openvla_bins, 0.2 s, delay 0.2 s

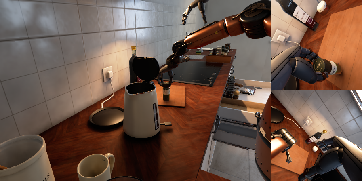R 279 -327 802, 5 93 37, -86 -15 50, 81, tips 13 -10 103, 18 89 104, 3 90 105, -11 90 102. L 166 -35 921, 11 96 26, 73 10 -68, 33, tips 13 -16 104, 18 -62 105, 3 -61 105, -11 -55 102. Camera 422, -5 -93 -37

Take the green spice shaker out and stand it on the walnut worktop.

128 128 128 128 128 128 255 128 128 128 128 128 128 128 128 128 128 128 128 128 128 128 128 128 128 130 128 133 128 128 124 128 128 124 128 128 124 128
